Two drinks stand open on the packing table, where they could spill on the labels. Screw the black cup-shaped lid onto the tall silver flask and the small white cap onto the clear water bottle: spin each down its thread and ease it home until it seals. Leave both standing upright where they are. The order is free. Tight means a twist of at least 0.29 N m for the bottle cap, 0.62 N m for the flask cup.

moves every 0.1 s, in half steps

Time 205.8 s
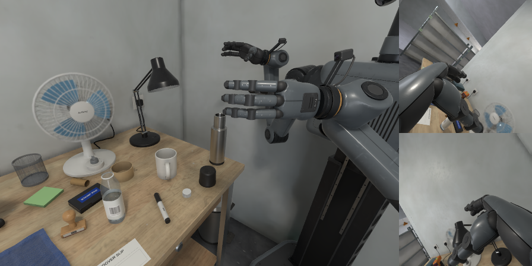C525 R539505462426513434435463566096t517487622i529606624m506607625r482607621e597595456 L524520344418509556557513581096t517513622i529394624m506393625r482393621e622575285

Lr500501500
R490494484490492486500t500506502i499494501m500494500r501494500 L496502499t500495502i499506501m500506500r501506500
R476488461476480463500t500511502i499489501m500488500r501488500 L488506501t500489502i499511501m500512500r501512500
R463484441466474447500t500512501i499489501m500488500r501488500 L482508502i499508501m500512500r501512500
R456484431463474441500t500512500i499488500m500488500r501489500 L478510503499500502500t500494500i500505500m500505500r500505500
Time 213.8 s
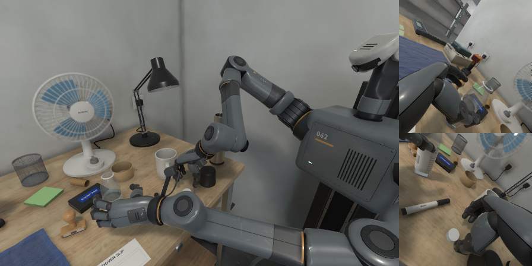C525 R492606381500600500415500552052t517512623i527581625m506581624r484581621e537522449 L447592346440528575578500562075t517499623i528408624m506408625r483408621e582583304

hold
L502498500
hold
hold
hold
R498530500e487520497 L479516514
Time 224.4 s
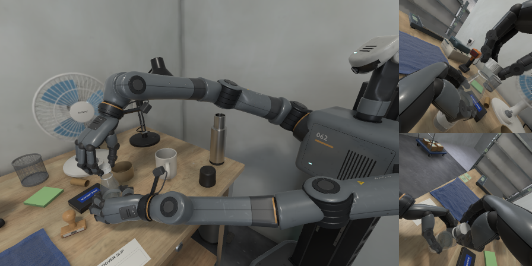C525 R439574353498600499452498412023t516525624i525563624m506564625r486558621e525540419 L438598353440527575578499563041t516485623i526429625m506426624r485427621e576580332

hold
L500502500
hold
R498504500500502500500
R500498502502506501500
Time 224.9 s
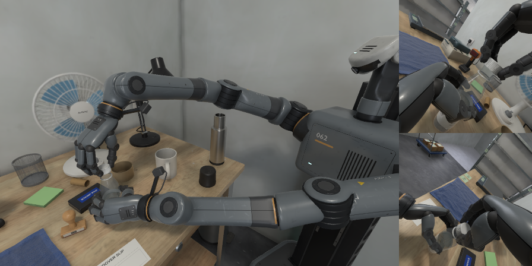C525 R439574353498600499452498412023t516525624i525563624m506564625r486558621e525540419 L438598353440527575578499563042t517486623i526429625m506426624r485427621e576580332

R502494501503512503500
R502492500503520505500
R502492500504530507500
R501494498506536509500 L500502498
R501496496509536510500e512468505
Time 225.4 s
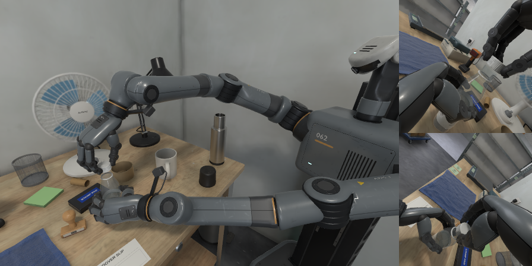C525 R439572354494600503437499422023t516525624i525563624m506564625r486558621e527535426 L438598353440527575578499563042t517486623i526430624m506426624r485427621e576580332

R499498496508534508500
R499498496506528507500
R500500498503516503500
Rt505531489i499483494m500487494
hold
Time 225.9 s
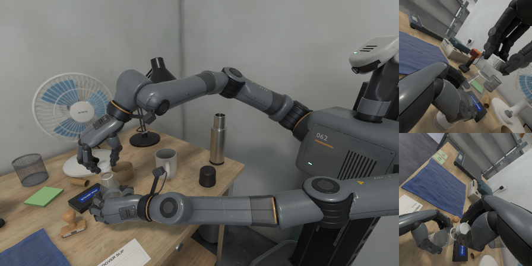C525 R439571353490599510421498439023t516525624i525564624m506564625r486558621e529530425 L438598353440528575578500563042t517486623i526430624m506426624r485427621e576580332

hold
hold
hold
R499502502494500501500
R502504508483500504500
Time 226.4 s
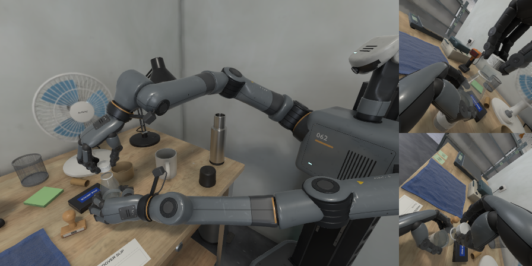C525 R439571353489599509421497439023t516525624i525564624m506564625r486558621e529530426 L438598353440527575578500563042t517486623i526430624m506426624r485427621e576580332

R505506513475498506500
R506506515474498513500
R506508509476500518500
R504508499485500514500
R499508494
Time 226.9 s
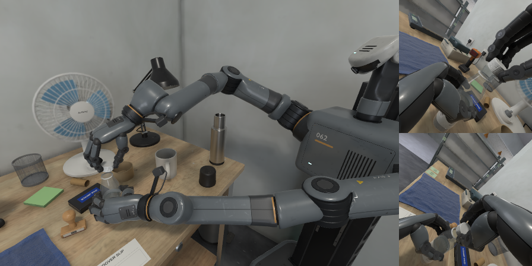C525 R441573355478597489423476441023t516525624i525564624m506564625r486558621e530531441 L438598353440528575578500563042t517486623i526430624m506426624r485427621e576580332

R494506493
R492504494501500498500
R491506496506500492500e497494472
R491506496513500484500e496496458
R492506494516500482500
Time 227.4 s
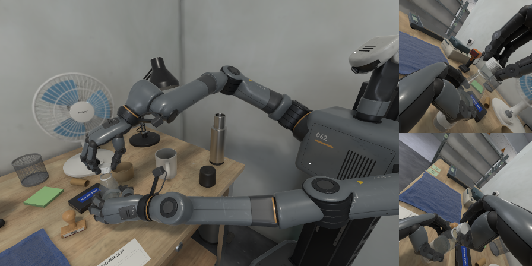C525 R439573354483598493422482440023t516525624i525564624m506564625r486558621e529530436 L438598353440528575578500563042t517485623i526429625m506426625r485426621e576580332

R492508494516500482500
R491510496515500484500
R498502500498500500500 L498502500
hold
R501502504
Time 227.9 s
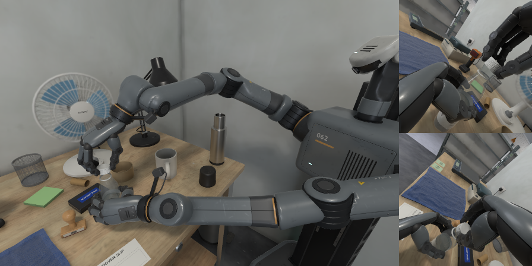C525 R439573353490599498421491439023t516525624i525564624m506564625r486558621e528531431 L438598352440527575578499563042t517485623i526429625m506426625r485427621e576580332

hold
hold
hold
hold
R498502500505496497500
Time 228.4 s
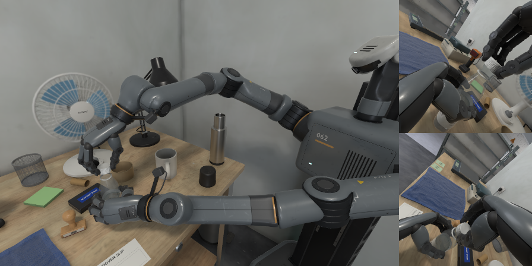C525 R439573353490599497421490439023t516525624i525564624m506564625r486558621e528531431 L438598353440527575578499563041t517485623i526429625m506426625r485427621e576580332

R497502497511492493500
R496502493513490493500
R499502494511488493500
R499502496505486495500
R498502500501484498500
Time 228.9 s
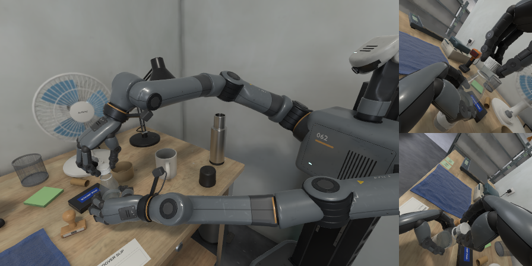C525 R439573352496600505427500431023t516525624i525564624m506564625r486558621e527534424 L438598352440527575578499563041t517486623i526429624m506426624r485427621e576580332

R498504500500484500500
R500504500500484500500
R500502498500484500500
R500504498500484500500
R498504500500484500500
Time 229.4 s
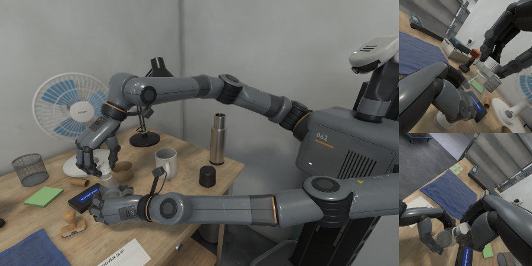C525 R439573353495600504437500422023t516525624i525564624m506564625r486558621e526536423 L438598353440527575578499563041t517486623i526429624m506426624r485427621e576580332

R498504500500484500500
R498506500500488500500
R498508499
R500508498500506500500
R500508498500514500500
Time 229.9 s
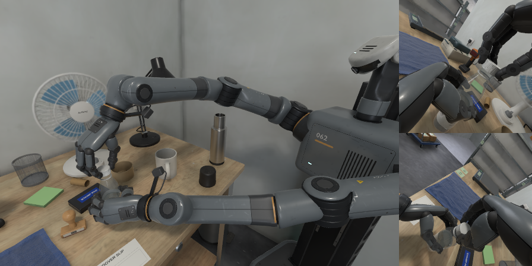C525 R439575353495600504444500417023t517525624i525564624m506564625r486558621e526538422 L438598353440527575578499563041t517486623i526429624m506426624r485427621e576579332

R498510500500516500500e504488509
R498510500500516500500
R498510500
R498514499500504500500
R498502499500500500500
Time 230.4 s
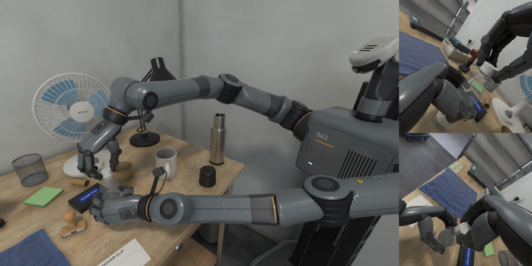C525 R439576353495600504435500424023t517525624i525564624m506564625r486558621e526536424 L438598353440527575578500563042t517485623i526429625m506426625r485427621e576579332

hold
hold
hold
hold
hold
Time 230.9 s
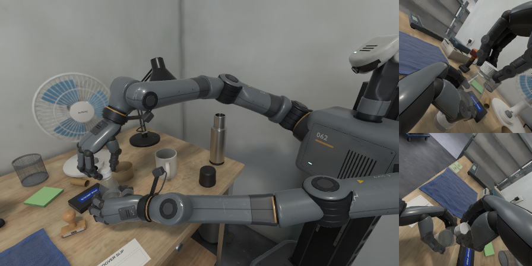C525 R439576353495600504436500423023t517525624i525564624m506564625r486558621e526536424 L438598353440527575578500563042t517485623i526429625m506426624r485427621e576579332

R498502500500506500500
R498502500500536500500
R496502501500566500500
R498502499500580500500
R498502499500582502500e514474464
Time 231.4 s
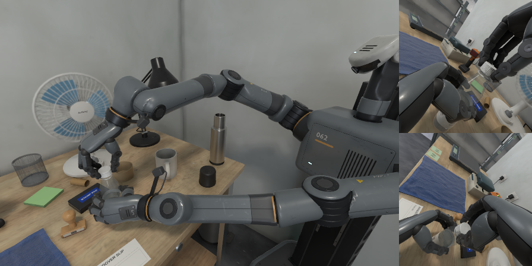C525 R439576353498600506411501455023t516525624i525564624m506564625r486558621e528532423 L438598353440528575578500563041t517486623i526429624m506426624r485427621e576579332

R496502499500584502500
R496502501500584500500
R496502501502584500500e513516414
R498502500502578501500
R500502500500548502500
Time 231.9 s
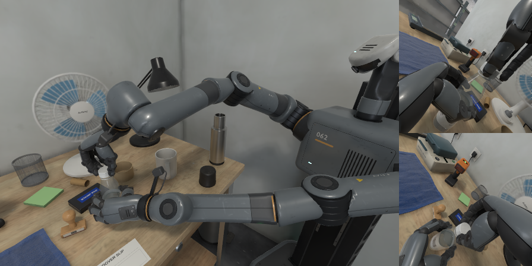C525 R438576353502600506404500528023t516525624i525564624m506564625r486558621e531533403 L438598353440528575578500563041t517486623i526429624m506426624r485427621e576579333

R500502500500518500500
hold
hold
hold
hold
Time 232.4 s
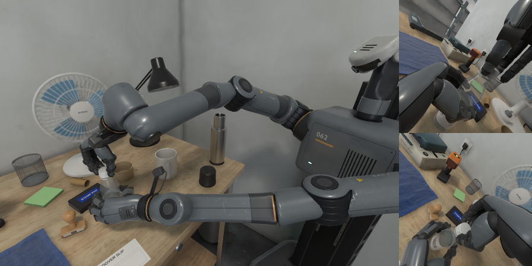C525 R438576354502600506407500536023t516525624i525564624m506564625r486558621e531535400 L438598353440528575578500563041t517486623i526429624m506426624r485427621e576579333

R500502498
R500504498
hold
hold
Rt502516496i499492498m500493497 Lt498486499i500507499r500503499
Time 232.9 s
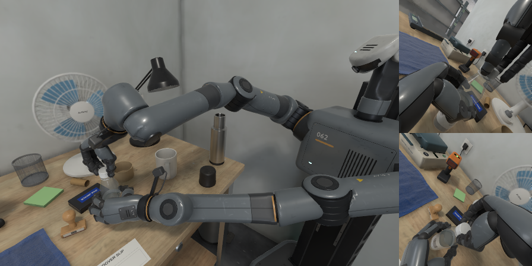C525 R439576353502600506407500536022t516525624i525564624m506564625r486558621e531535400 L438598353440528575578500563041t517486623i526429624m506426624r485427621e576579333

Rt500501500i500499500m500499500
Rt500499500i500501500m500501500r500501500
Rt500499500i500501500m500501500r500502500
Rt500499500i500502500m500502500r500503500
Rt500498500i500503500m500503500r500504500
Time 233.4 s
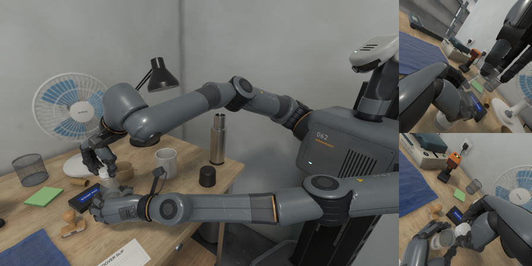C525 R439576353502600506407500536028t516522624i525566625m506566625r486560621e531535400 L438598353440527575578500563041t516486624i526429625m506426624r485427621e576579333

Rt501493500i501509500m500509500r499512500
Ri501510500m500512500r499512500
R498500500t501496500i501507500m500508500r499511500
Rt500500499m500502500r499507500
Rt500501500 Lt500485498i500507498r500502500
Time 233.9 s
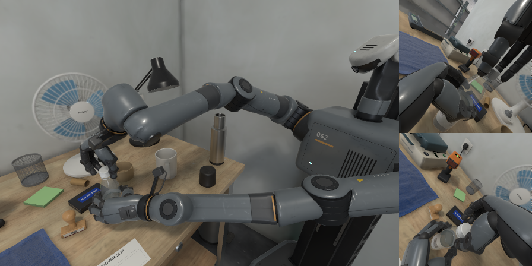C525 R439577353502600506407500536044t517516624i526576625m506578625r485575621e531535400 L438598353440527575578500563042t516486624i526430625m506426624r485427621e576579333

hold
R498500500500482500500
R500500500498448500500
R500500502496424499500e491464595
R503500503494410500500
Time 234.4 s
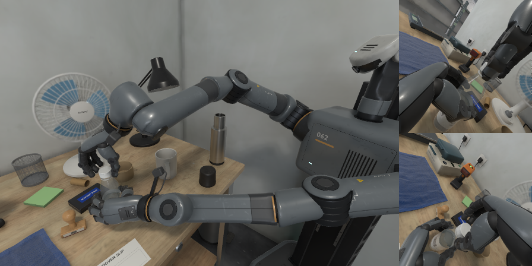C525 R439577353501600505400500504043t517517624i526576625m506577625r485577621e530530412 L438598353440528575578500563041t516486624i526430624m506426624r485427621e576579333

R502500501494402500500
R500500500495402497500
R498500500495406497500e486534524
R498500500495416497500
R498498499496426499500
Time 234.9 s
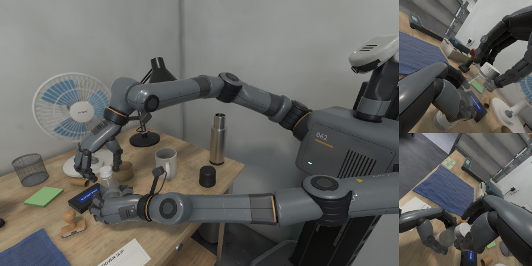C525 R439576353499600502427501432043t517517624i526576625m506577625r485577621e526536424 L438598353440528575578500563041t516486624i526430624m506426624r485427621e576579333

R498500499498434499500
R500504500498460499500
R502506500500486498500
hold
hold
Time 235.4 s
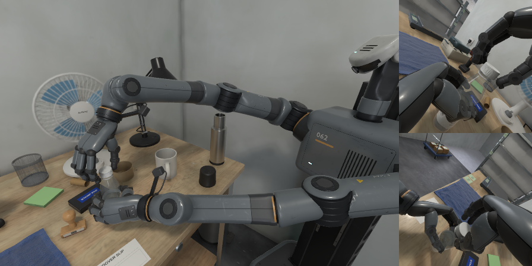C525 R439577353500600500457500410043t517517624i526576625m506577625r485577621e525542416 L438598353440528575578500563041t516486624i526430624m506426624r485427621e576579333

hold
hold
R498500500
hold
hold
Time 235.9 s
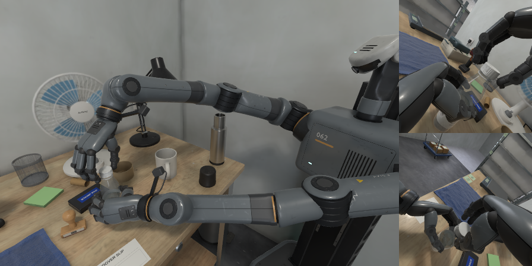C525 R439576354500600500457500410043t517517624i526576625m506577625r485577621e525542416 L438598353440528575578500563041t516486624i526430624m506426624r485427621e576579333

hold
R500500500t500506500i500495500m500494500r501494500
hold
Rt500506500i500495500m500494500r501494500
Rt500502500i500495500m500494500r501494500
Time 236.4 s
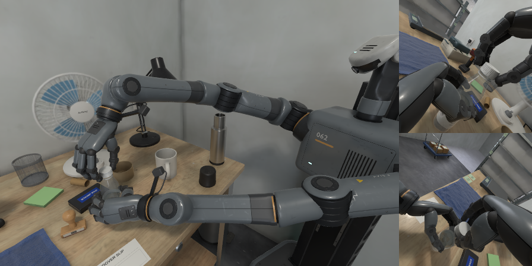C525 R439576354500600500457500410033t517522624i526571625m506571625r485571621e525542416 L438598353440528575578500563041t516486624i526430624m506426624r485427621e576579333

Rt500499500i500495500m500494500r501494500
Ri500495500m500494500r501494499
Ri500495500m500494500r501494499
Ri499495500m500494500r501494500
Rt500503500i500499500m500499500r500495500
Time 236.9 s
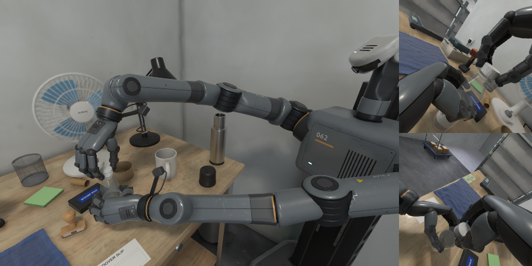C525 R439576354500600500457500410027t517520624i525565625m506562625r486561621e525542416 L438598353440528575578500563041t516486624i526430624m506426624r485427621e576579333

Rt501515497i500495498m500497498
Rt502526493i499489496m500495497
Rt503532489i499484494m500491496
R498500500500514500500t502527491i499485495
R498498500500540500500t502520495i499488497m500492497
